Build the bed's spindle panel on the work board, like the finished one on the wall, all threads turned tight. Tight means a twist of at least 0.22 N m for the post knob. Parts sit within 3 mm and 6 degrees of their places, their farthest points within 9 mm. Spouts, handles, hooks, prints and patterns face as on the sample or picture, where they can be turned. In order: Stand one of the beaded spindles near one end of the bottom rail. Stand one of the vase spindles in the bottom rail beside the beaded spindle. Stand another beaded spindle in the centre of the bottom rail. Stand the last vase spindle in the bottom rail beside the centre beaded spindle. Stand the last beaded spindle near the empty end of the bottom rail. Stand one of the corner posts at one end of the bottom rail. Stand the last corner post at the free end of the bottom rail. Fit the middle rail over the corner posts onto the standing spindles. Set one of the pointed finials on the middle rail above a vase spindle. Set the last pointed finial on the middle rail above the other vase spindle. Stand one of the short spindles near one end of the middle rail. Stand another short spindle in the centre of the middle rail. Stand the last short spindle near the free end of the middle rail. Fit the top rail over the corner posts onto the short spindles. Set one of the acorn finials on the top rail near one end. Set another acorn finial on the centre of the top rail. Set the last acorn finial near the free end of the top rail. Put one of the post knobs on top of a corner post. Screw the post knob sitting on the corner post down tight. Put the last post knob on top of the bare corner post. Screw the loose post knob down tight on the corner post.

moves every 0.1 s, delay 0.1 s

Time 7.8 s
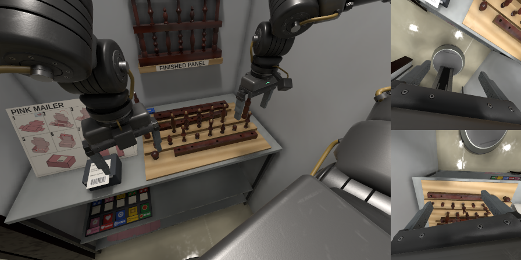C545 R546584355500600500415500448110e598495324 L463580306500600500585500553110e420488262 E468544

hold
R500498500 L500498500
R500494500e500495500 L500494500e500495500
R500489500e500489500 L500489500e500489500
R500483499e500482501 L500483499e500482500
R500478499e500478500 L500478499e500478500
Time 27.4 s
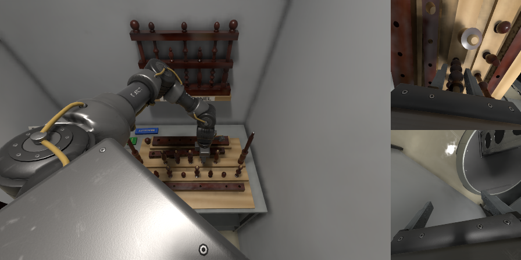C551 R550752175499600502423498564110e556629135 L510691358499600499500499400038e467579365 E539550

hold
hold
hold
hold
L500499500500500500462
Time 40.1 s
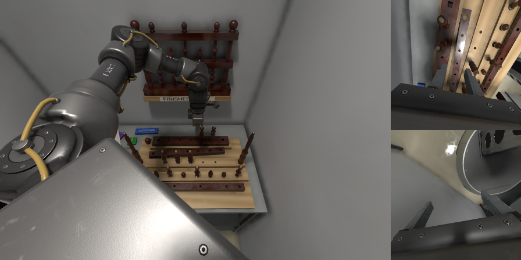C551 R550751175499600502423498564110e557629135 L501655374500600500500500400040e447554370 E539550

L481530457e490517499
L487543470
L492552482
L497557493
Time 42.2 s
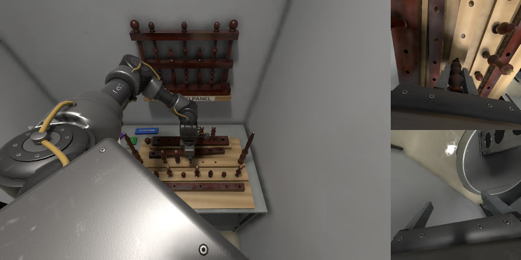C551 R550751175499600502423498564110e556629135 L493680362500600500500500400026e446569369 E539550

L500488552e503487502
L500500558e509496501
L500506556e516503501
L500510544
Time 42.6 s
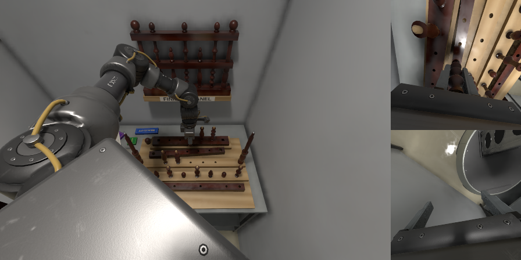C551 R550751175499600502423498564110e556629135 L493676382500600499500499400026e449566369 E539550

L500511530
L500508515
R500500500 L499503506
hold
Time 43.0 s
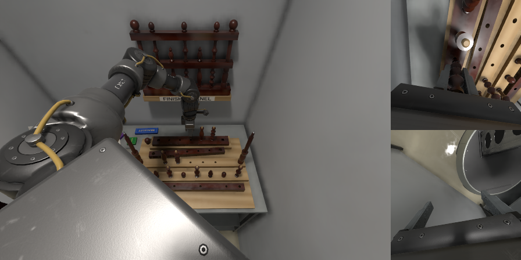C551 R550751175499600502423498564110e556629135 L493679393500600500500500400026e453568369 E539550

hold
hold
hold
L501507500
L501513499
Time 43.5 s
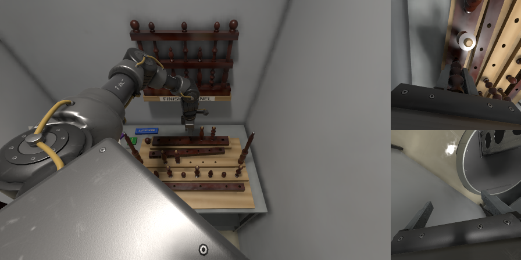C551 R550751175499600502423498564110e556629135 L493679393500600500500500400026e453569369 E539550

L500516499
L500514500
L499514500
L499512500
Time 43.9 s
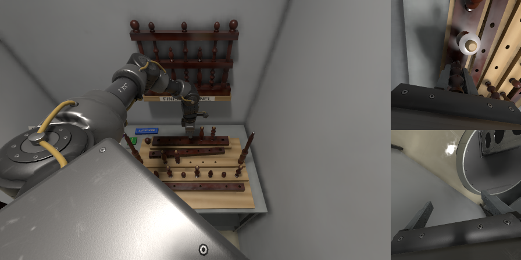C551 R550751175499600502423498564110e556629135 L493685393500600500500500400025e455573368 E539550

L498511500
L498510500500500500500
hold
hold
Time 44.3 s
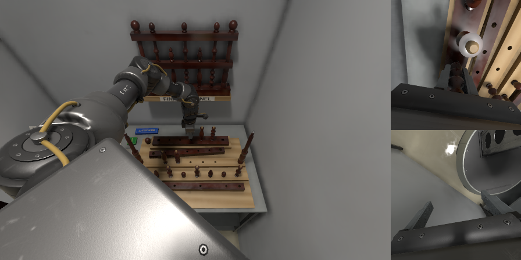C551 R550752176499600502423498564110e556629136 L493686394500600500500500400025e455574369 E539550

hold
hold
L499503500
L500501500500500501514
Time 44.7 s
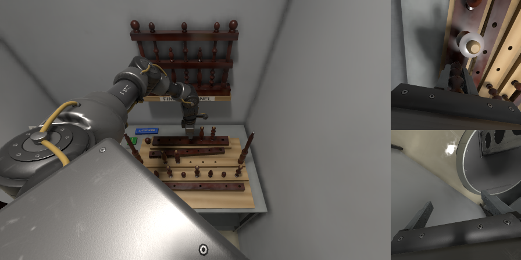C551 R550752176499600502423498564110e556629136 L493687394501600500500500400025e455574369 E539550

L500500500
hold
hold
hold
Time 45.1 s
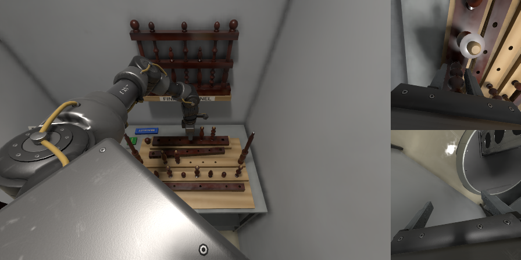C551 R550751175499600502423498564110e556629135 L493686393500600500500500400039e456574368 E539550

hold
L500498500
L500487500
L500473500
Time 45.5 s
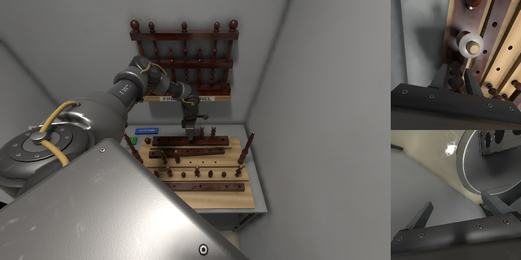C551 R550751175499600502423498564110e556629135 L493685393500600500500500400039e455573368 E539550

L500458500e487470505
L499449498e485464505
L494445494e477463503
L487450487e471467501
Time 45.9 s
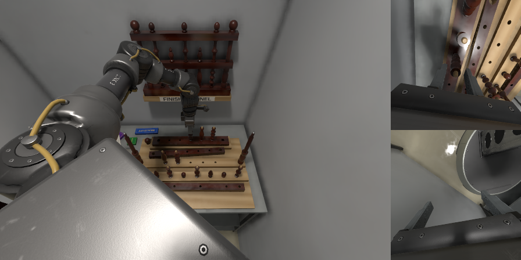C551 R550752175499600502423498564110e556629136 L492666392500600501500501400039e448560370 E539550

L476462477e461474497
L467475467499500500500e454484494
L461490461e452494491
L460499460e454499489
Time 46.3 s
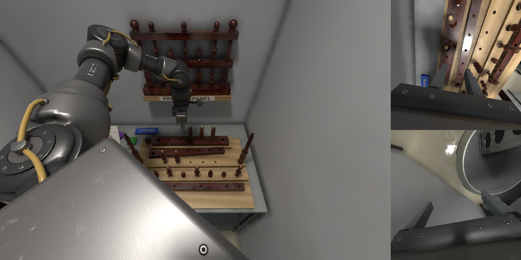C551 R550751175499600502423498564110e556629135 L481655381500600501500501400039e431553368 E539550

L460506459
L462509460e458511485
L464517462e464516485
L468528467
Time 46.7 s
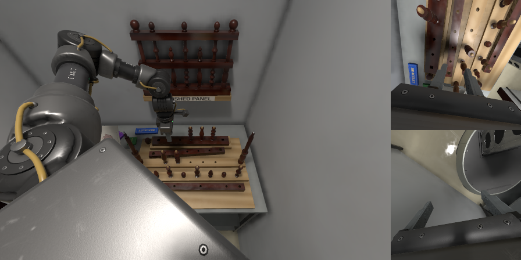C551 R550751175499600502423498564110e556629135 L465658365500600500500500400039e414556362 E539550

L476541476
L485550486
L494554494
L498553498e513531501
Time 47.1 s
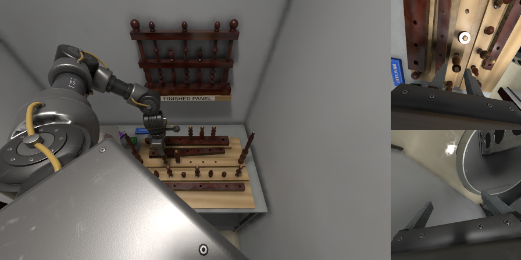C551 R550751175499600502423498564110e557629135 L458677358500600500500500400039e413565361 E539550

L500544500e512530499
L500533500e508521499
L500519499e506511500
hold
